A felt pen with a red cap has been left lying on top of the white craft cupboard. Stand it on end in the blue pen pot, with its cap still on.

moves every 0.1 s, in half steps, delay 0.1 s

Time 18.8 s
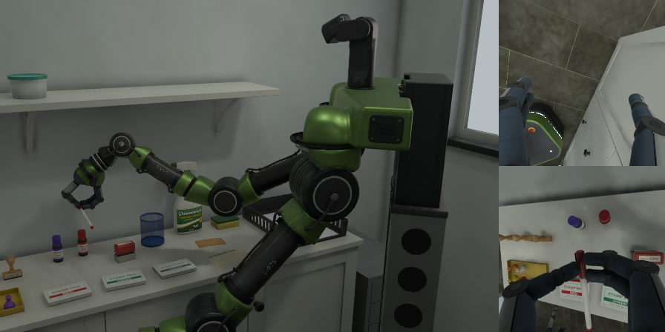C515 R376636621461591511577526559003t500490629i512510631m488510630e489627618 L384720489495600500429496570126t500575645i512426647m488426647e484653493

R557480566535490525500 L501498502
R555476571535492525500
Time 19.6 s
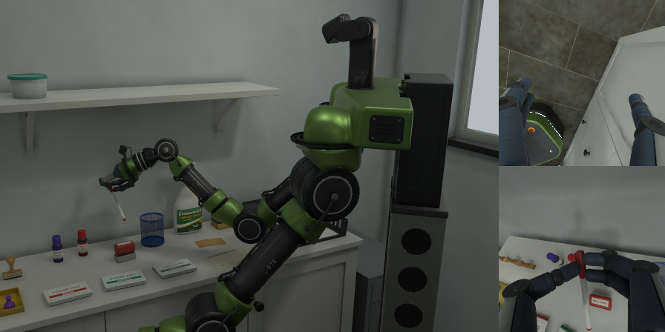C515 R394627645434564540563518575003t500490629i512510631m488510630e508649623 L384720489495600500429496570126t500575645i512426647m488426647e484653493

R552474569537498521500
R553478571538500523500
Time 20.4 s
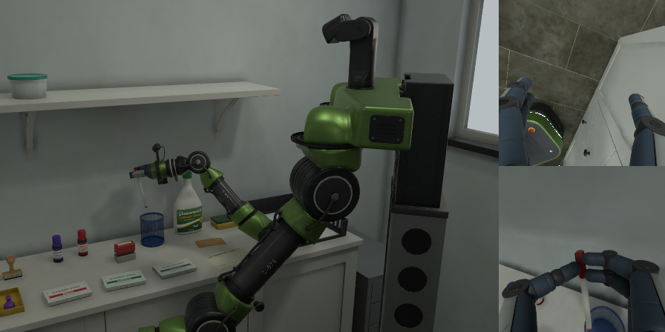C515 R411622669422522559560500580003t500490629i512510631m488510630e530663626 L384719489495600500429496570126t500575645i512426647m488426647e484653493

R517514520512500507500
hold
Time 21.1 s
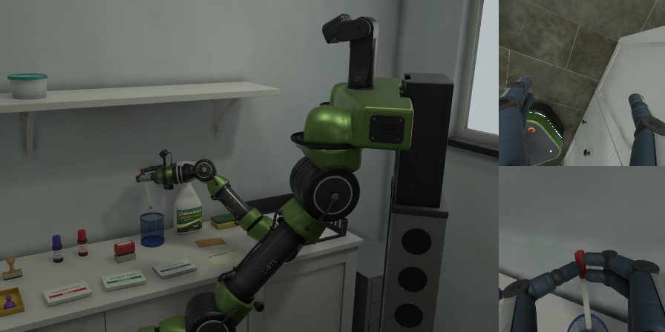C515 R413625672421515560560497580003t500490629i512510631m488510630e534665626 L384720489495600500429496570126t500575645i512426647m488426647e484653493

R503546493499500503500
R505574492
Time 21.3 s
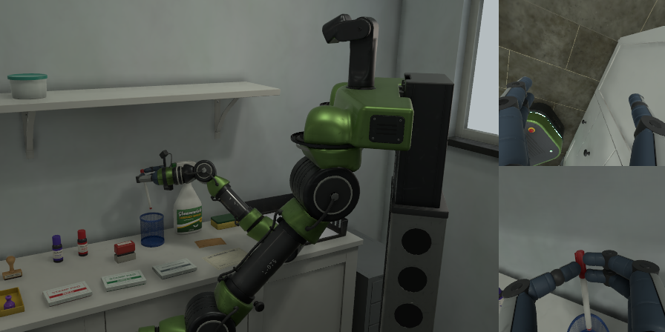C515 R413627672421515560560497580003t500490629i512510631m488510630e534665626 L384720489495600500429496570126t500575645i512426647m488426647e484653493

R506586494
R506592494
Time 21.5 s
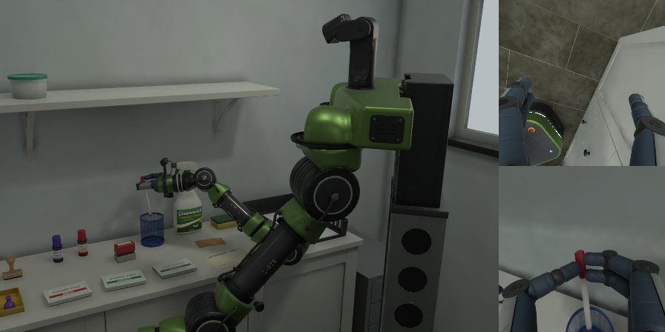C515 R413635671421514560560497580003t500490629i512510631m488510630e539667623 L384720489495600500429496570126t500575645i512426647m488426647e484653493

R505590497
R503578498
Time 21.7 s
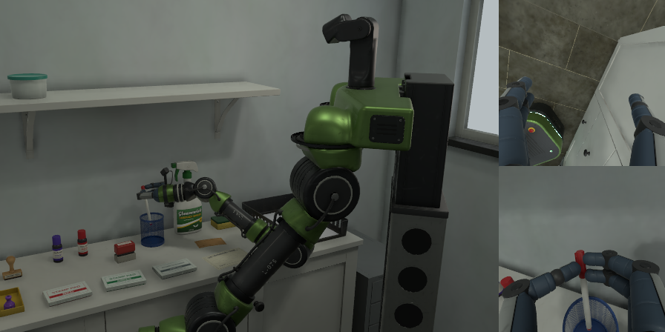C515 R414641670421514560560497580003t500490629i512510631m488510630e541668622 L384720489495600500429496570126t500575645i512426647m488426647e484653493

R503564501
R503548501
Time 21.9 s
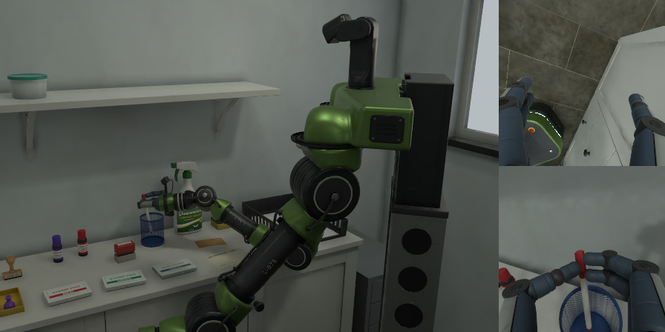C515 R414650670421514560560497580003t500490629i512510631m488510630e545669621 L384720489495600500429496570126t500575645i512426647m488426647e484653493

R503534501
R503520501
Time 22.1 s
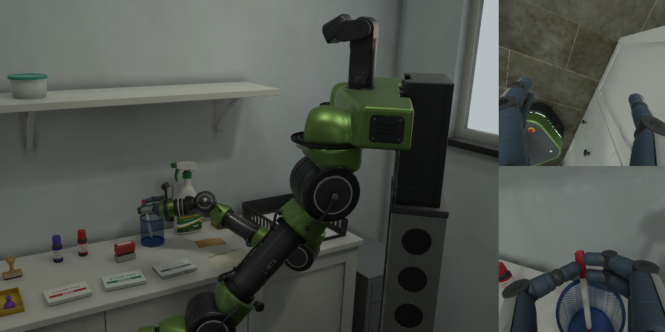C515 R414653670421514560560497580003t500490629i512510631m488510630e546670620 L384720489495600500429496570126t500575645i512426647m488426647e484653493

hold
hold
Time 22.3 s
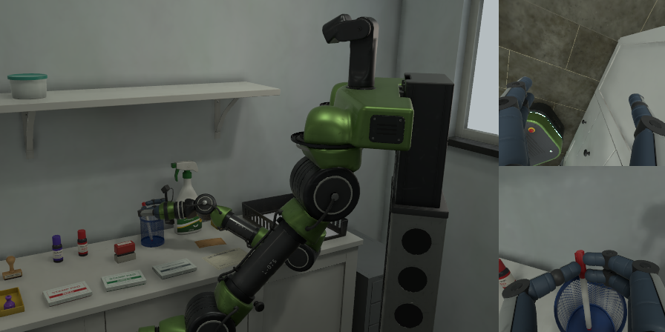C515 R414654670421514560560497580003t500490629i512510631m488510630e546670620 L384720489495600500429496570126t500575645i512426647m488426647e484653493

Rt500508495m500496499
hold
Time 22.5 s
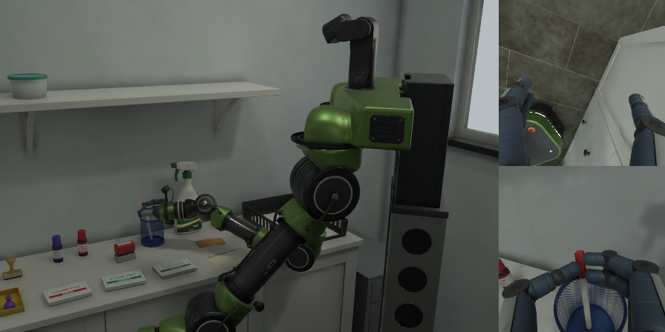C515 R414654670421514560560497580003t500490629i512510631m488510630e546670620 L384720489495600500429496570126t500575645i512426647m488426647e484653493

hold
hold
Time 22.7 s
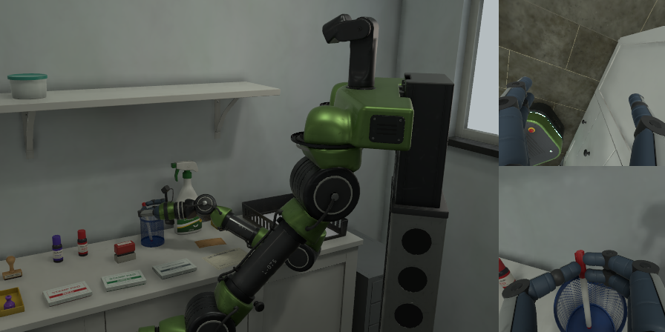C515 R414654670421514560560497580003t500490629i512510631m488510630e546670620 L384720489495600500429496570126t500575645i512426647m488426647e484653493

Rt500505497i500495497m500498499
Rt500501500i500499500m500499500
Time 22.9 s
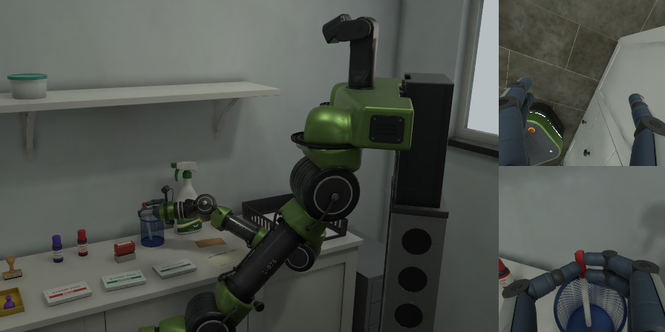C515 R414654670421514560560497580003t500490629i512510631m488510630e546670620 L384720489495600500429496570126t500575645i512426647m488426647e484653493

Rt500499500i500501500m500501500
Rt500497500i500503500m500503500
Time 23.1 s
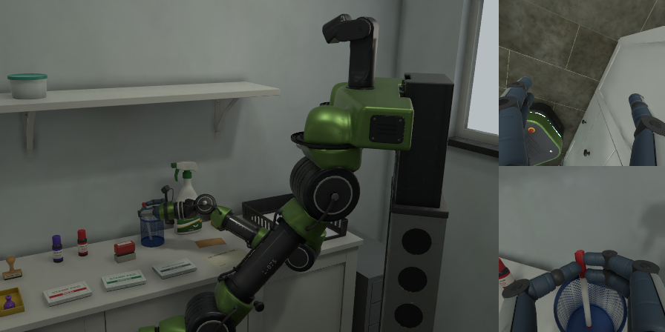C515 R414654670421514560560497580004t500490629i512510631m488510631e546670620 L384720489495600500429496570126t500575645i512426647m488426647e484653493

Rt500496500i500504500m500504500
Rt500493500i500507500m500507500
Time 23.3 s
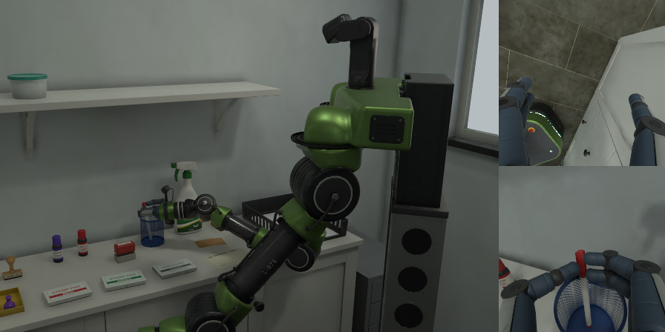C515 R414654670421514560560497580008t500488629i512512631m488513631e546670620 L384720489495600500429496570126t500575645i512426647m488426647e484653493

Rt500490500i500509500m500508500
hold
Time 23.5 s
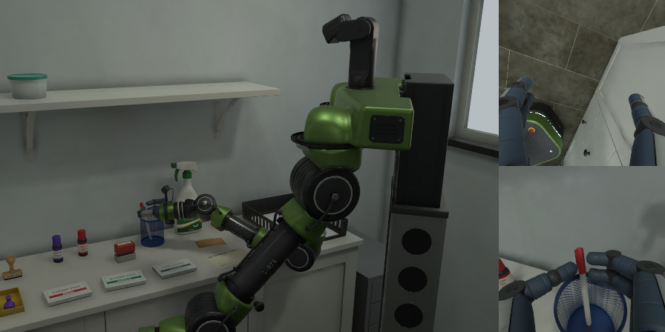C515 R414654670421514560560497580014t500484629i512515631m488516631e546670620 L384720489495600500429496570126t500575645i512426647m488426647e484653493

Rm500504500
Ri500502499
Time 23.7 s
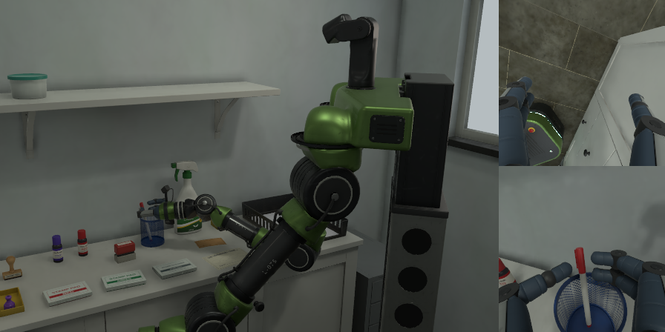C515 R414654670421514560560497580025t500478629i512520631m488520631e546670620 L384720489495600500429496570126t500575645i512426647m488426647e484653493

R506494498t500494500i500506499m500506500
R515484490t500486503i500514503m500514503
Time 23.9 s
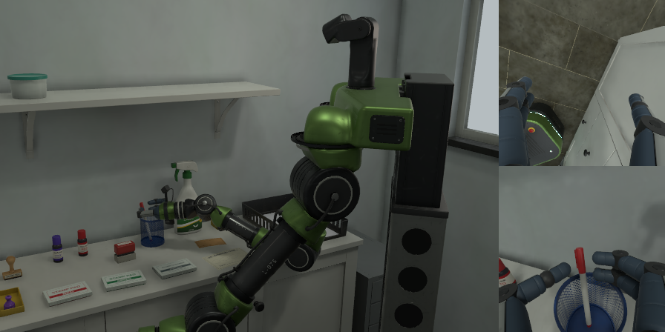C515 R414654670421514560560497580028t500477630i512522631m488522631e546670620 L384720489495600500429496570126t500575645i512426647m488426647e484653493

R528470480t500484508i500516508m500516508
R543456467
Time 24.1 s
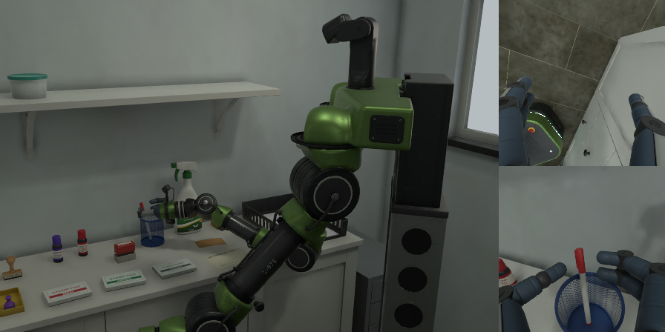C515 R416652669421514560560497580048t500467633i512532634m488532634e547670620 L384720489495600500429496570126t500575645i512426647m488426647e484653493

R553448461
R562444456m500502501
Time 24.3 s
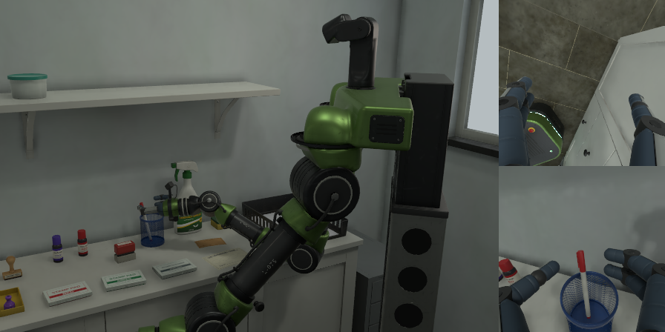C515 R419649666421514560560497580058t500462637i512537638m488537638e549671619 L384720489495600500429496570126t500575645i512426647m488426647e484653493

R560446457
R553456461
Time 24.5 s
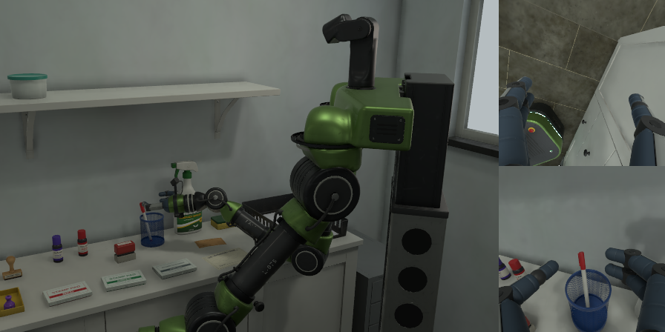C515 R424644662421514560560497580060t500461637i512538638m488538638e552672617 L384720489495600500429496570126t500575645i512426647m488426647e484653493

R541468471
R525480484
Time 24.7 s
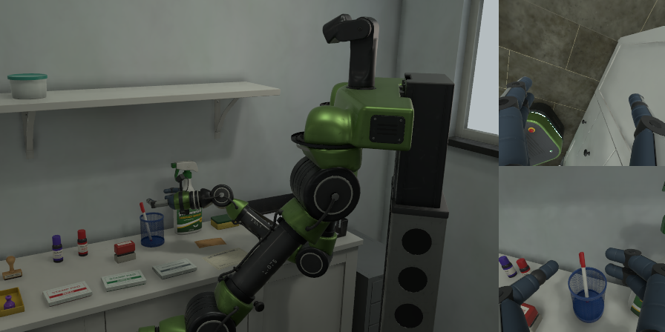C515 R429640658421514560560497580060t500461637i512538638m488538638e556672615 L384720489495600500429496570126t500575645i512426647m488426647e484653493

hold
hold
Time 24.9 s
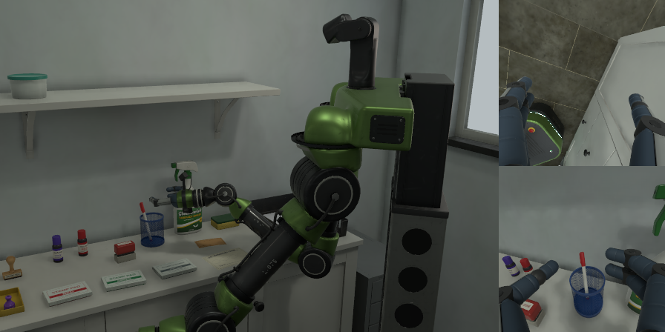C515 R431639658421514560560497580060t500461637i512538638m488538638e557673615 L384720489495600500429496570126t500575645i512426647m488426647e484653493

hold
hold
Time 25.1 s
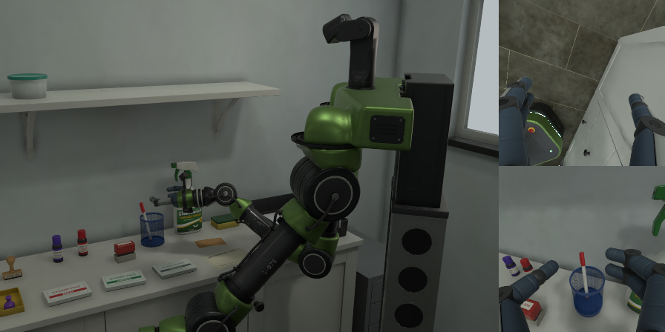C515 R431639658421514560560497580060t500461637i512538638m488538638e557673615 L384720489495600500429496570126t500575645i512426647m488426647e484653493

hold
hold
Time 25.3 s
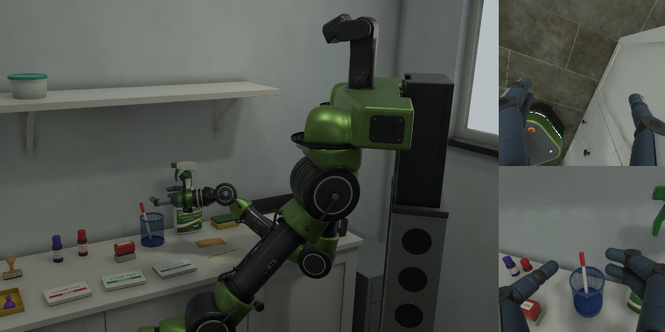C515 R431639658421514560560497580060t500461637i512538638m488538638e557673615 L384720489495600500429496570126t500575645i512426647m488426647e484653493

hold
hold
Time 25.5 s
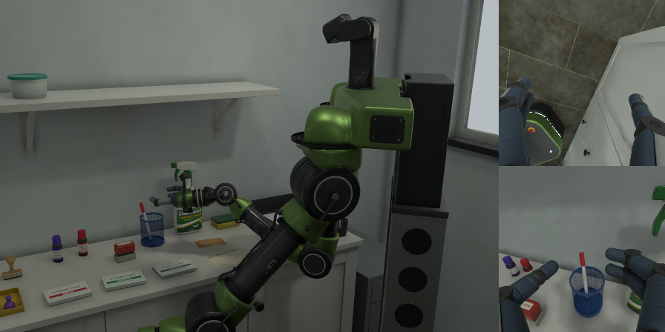C515 R431639658421514560560497580060t500461637i512538638m488538638e557673615 L384720489495600500429496570126t500575645i512426647m488426647e484653493

hold
hold
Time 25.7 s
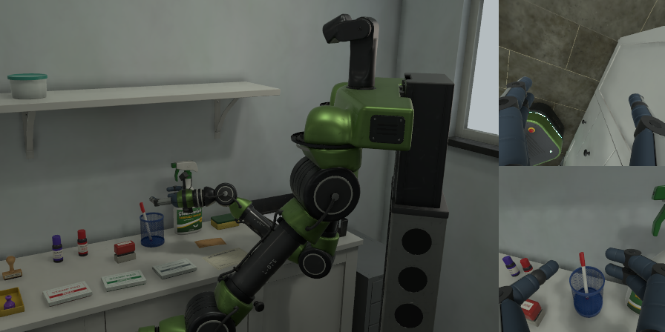C515 R431639658421514560560497580060t500461637i512538638m488538638e557673615 L384720489495600500429496570126t500575645i512426647m488426647e484653493

done
